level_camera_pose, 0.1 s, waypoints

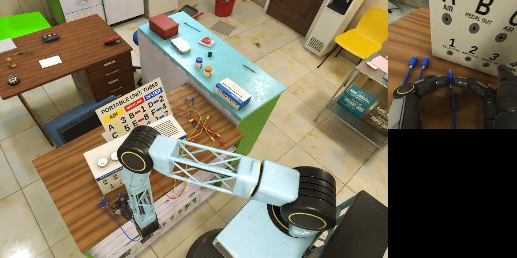R -244 1276 480, -54 54 65, 68 -17 71, 7, tips 0 -19 158, 30 107 171, 0 11 159, -30 113 166. Base. Camera 1303, 8 80 59, 100 -9 0
R439819370446554565568483571007t500500500i500500500m500500500r500500500 B500500500

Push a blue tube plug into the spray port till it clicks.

R441795368446555564568483571000t500515491i500495503m500480488r500487508
